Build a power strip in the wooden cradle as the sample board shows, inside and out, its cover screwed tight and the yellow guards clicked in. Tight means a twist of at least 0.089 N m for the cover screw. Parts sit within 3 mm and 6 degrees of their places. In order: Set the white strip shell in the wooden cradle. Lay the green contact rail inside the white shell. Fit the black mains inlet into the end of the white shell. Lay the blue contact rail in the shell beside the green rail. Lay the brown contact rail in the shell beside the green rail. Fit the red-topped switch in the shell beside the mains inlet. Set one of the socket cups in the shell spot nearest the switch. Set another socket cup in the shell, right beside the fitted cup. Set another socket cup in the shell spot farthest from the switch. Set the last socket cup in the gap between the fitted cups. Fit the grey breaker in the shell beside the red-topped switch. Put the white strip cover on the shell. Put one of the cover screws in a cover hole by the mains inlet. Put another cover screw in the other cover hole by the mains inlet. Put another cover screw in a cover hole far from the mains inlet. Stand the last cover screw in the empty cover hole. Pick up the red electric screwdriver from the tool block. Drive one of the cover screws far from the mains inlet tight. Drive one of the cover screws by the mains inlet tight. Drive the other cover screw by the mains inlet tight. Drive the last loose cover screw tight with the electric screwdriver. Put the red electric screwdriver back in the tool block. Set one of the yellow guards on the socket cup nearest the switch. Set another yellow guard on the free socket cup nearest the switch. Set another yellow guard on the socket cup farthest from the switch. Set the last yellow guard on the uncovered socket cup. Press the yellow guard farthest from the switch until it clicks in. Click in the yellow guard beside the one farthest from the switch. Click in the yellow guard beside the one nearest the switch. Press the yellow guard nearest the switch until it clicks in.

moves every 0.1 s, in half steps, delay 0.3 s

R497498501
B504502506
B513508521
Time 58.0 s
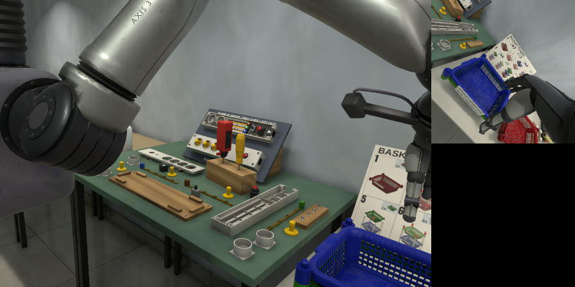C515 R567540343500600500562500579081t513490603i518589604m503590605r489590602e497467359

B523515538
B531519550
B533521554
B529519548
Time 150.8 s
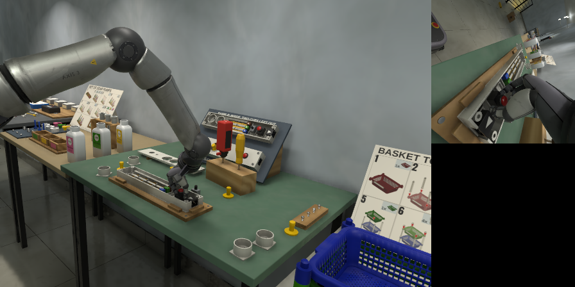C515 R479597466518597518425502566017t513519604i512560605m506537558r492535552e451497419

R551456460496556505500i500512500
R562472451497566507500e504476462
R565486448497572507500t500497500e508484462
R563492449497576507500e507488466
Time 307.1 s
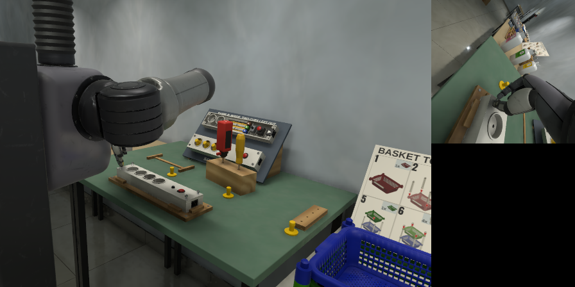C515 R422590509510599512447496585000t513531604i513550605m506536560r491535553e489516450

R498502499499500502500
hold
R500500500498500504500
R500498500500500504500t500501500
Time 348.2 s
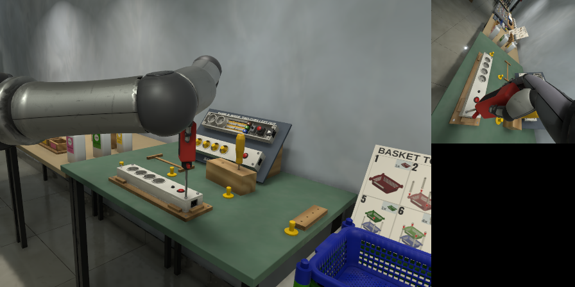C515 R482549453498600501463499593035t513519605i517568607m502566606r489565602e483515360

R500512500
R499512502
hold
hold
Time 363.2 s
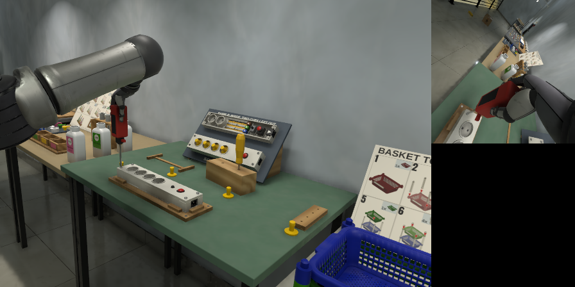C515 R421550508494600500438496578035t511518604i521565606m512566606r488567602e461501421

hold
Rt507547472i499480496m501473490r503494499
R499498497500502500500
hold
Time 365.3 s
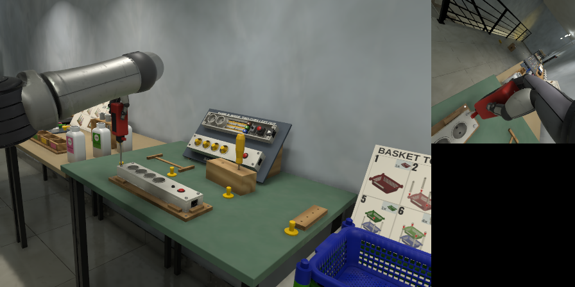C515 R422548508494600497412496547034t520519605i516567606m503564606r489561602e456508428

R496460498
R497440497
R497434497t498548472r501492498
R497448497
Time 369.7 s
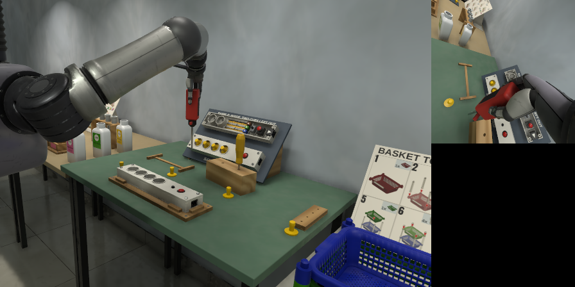C515 R482534524495600504510497599037t512518605i518568606m502565606r489566602e479489425

R592522496501568498500e481508533
R572532496499552497500
R550538496498536499500
R525528498
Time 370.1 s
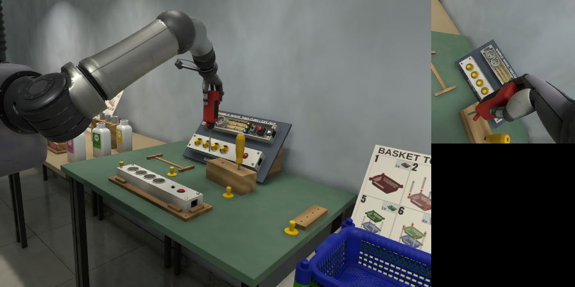C515 R498536524497600505551497586037t512518605i518568606m502565606r489566602e476486427

hold
R499502497501502498500
hold
R496496498
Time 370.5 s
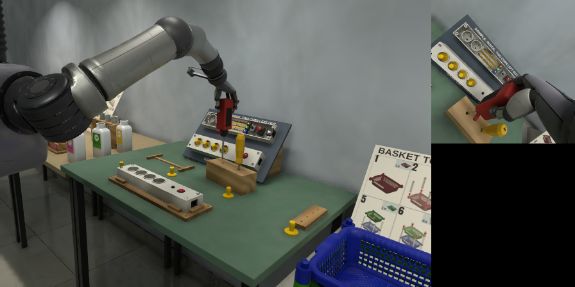C515 R509542523499600505570498571037t512518605i518568606m502565606r489566602e475489431

hold
hold
hold
hold
hold
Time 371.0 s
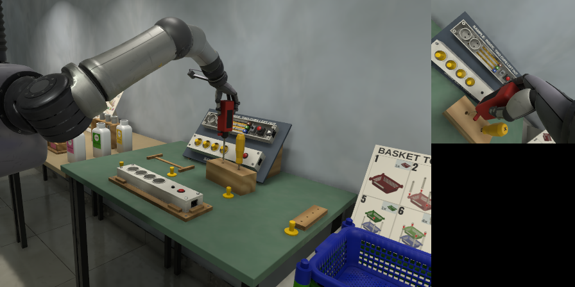C515 R509543523499600505571497570037t512518605i518568606m502565606r489566602e474489432

hold
R495496498
hold
hold
R496494498
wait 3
R500498500504502502500
R504500500505502502500
R504506500
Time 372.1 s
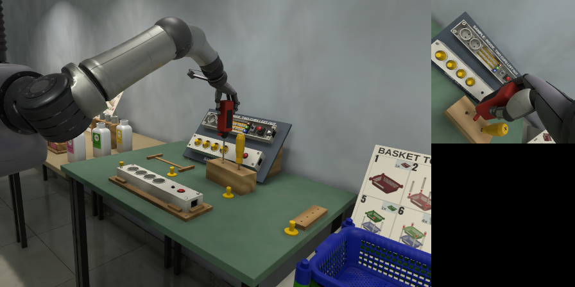C515 R509543523499600505571497570037t512518605i518568606m502565606r489566602e474489432

R503508499504502502500
R498514499
R496518498500502500500
R496530498
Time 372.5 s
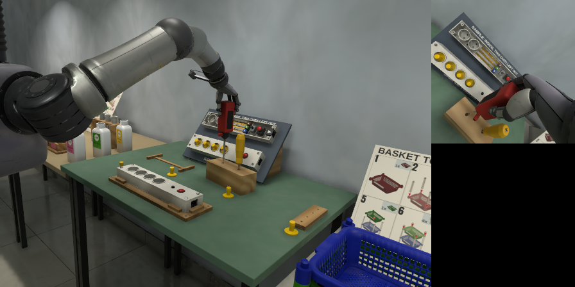C515 R510544524498600507572496570037t512518605i518568606m502565606r489566602e475489431

R496540498
R496548498
R496550500
R496546500
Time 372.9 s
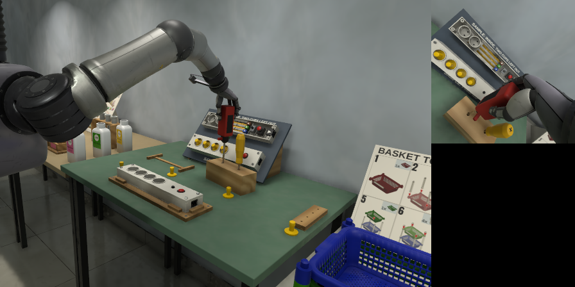C515 R510548524498600508572496569037t512518605i518568606m502565606r489566602e475490432

R496538498
R496526498
R496518498
Rr499497500
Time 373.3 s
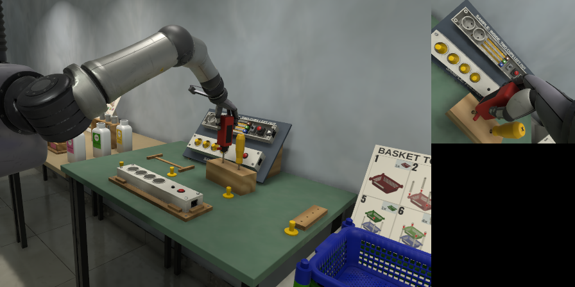C515 R510557524498600508572497569037t512518605i518568606m503565606r489566602e475493434

R496502498
hold
hold
hold
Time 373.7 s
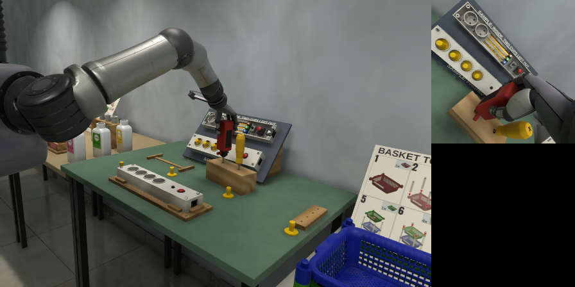C515 R510561524498600508572497569037t512518605i518568606m502565606r489566602e475494435

R498496499t499521495i500498500m501485496
Rt499507499i500499500m500495499r500499500
Rt500499500i500501500m500501500r500501500
Rt500498500i500502500m500502500r500503500
Rt500498500i500504500m500503500r500504500
Rt500497499i500505500m500504499r500505500
Rt500486499i500512500m500510499r500510500
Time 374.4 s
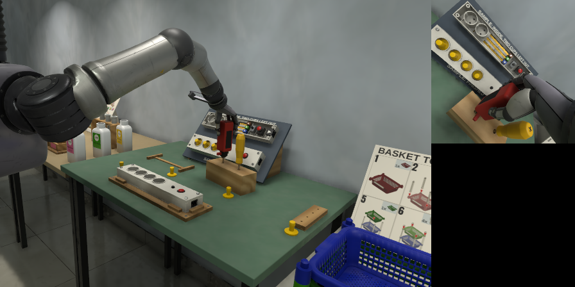C515 R510561524498600508572496569039t512516605i517568606m502566606r488566602e475494435

Rt501488499i500510499m501507499r501507500
Ri500504499r501504500
Rt501498500i500498499
Ri500496499
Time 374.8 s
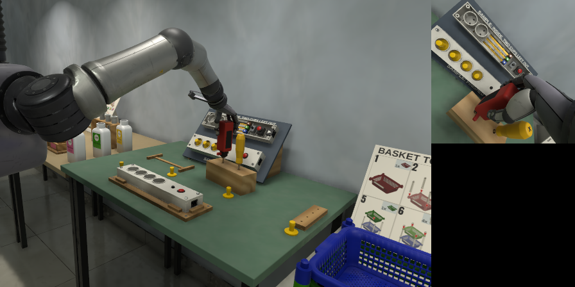C515 R510560524498600508572496569056t512508605i517579607m502574605r488574602e475494435

Ri500496499
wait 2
R496494498
R496480498
R496462498
R498440499e502484486
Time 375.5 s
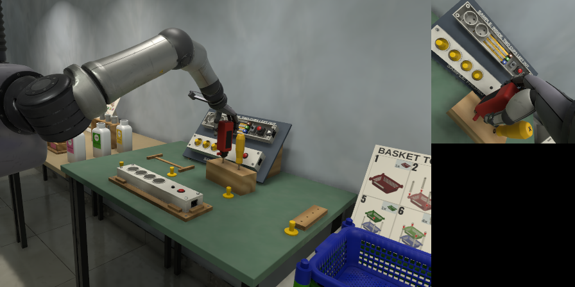C515 R510561524498600508572496569060t513503605i517575605m503576605r489576602e475494435

R498424499e500480485
R496426498e500480487
R496438498e498484490
R496460498
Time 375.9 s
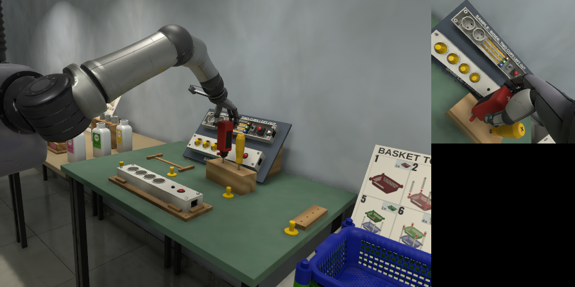C515 R510556524498600508572496569060t513503605i517575605m503576605r489576602e475493434

hold
hold
hold
hold
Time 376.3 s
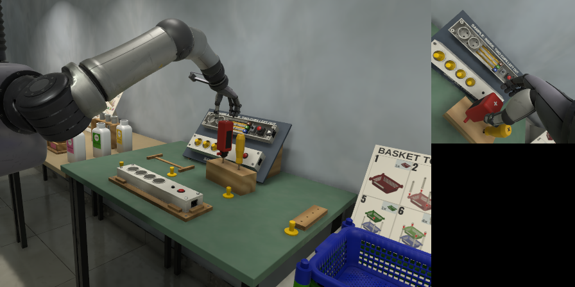C515 R510545524498600508572496569060t513503605i517575605m503576605r489576602e475490432

Ri500501501m500499500
Rt500497500i499505501m500490499r501494499
Rt500492500i497509500m501474486r501478492
Rt500488499i496511498m502464467r502462475
Rt500489499i497509498m502473462r502465458
Ri498505499m501487473
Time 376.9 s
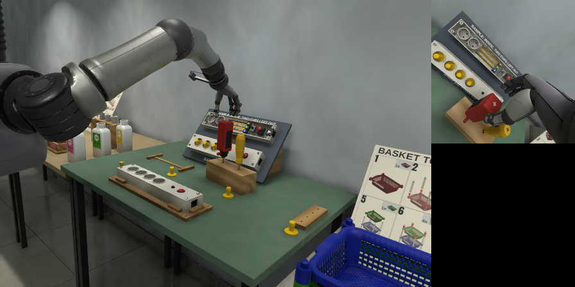C515 R510544524498600508572496569060t513503605i517577606m503574605r489575602e475490432

hold
Rm500499495r500499494
Rr500500496
R504498486500504500500t500513501i500492501
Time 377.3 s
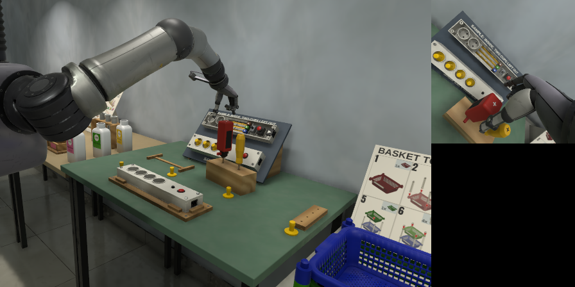C515 R510545524498600508572496569061t513490603i513589604m505538567r492534564e475490432

R514498465500510500500t500516501i500488501
R530498434500516500500t500515501i500485501
R546496404498524499500t500512500i500486500
R555498384498532499500t500514500i500486500
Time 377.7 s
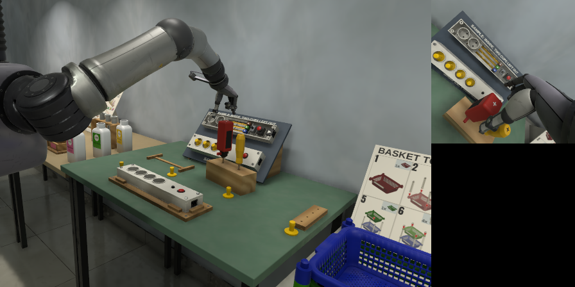C515 R510545523498600507573496569058t513492604i513587604m505537562r492533557e475489431

R559498375498536499500t500512500i500487500e518464422
R559500375498538499500t500506500i500495500r500500499
R561500376496540500500t500499500i500498500
R560500378496542500500t500502500i500498500
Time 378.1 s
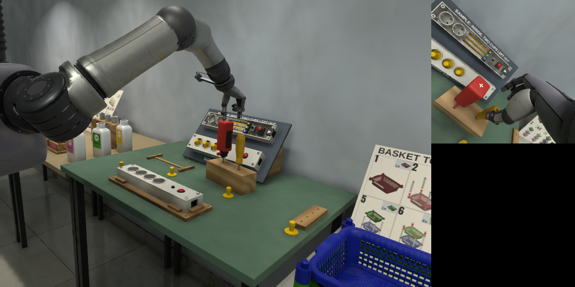C515 R517545510499600507581497559030t513510605i513568605m505537562r492533556e477483422

R560498378496542500500t500507499i500491499m500500499
R560498378497544501500t500503500i500498500m500500501e506486439
R560498378497544501500t500507499i500494499m500500499e507492442
R560500378496544500500t500498500i500503500m500500501e507496446
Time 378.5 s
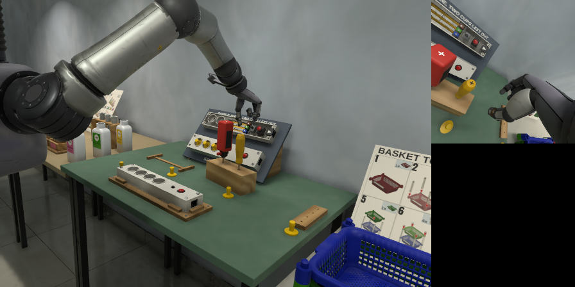C515 R528545489500600506592497539021t513516605i513562605m505537562r492533555e479478410

R559504380495544502500
R558516382495544502500
R556534387497542501500
R551560398497542501500
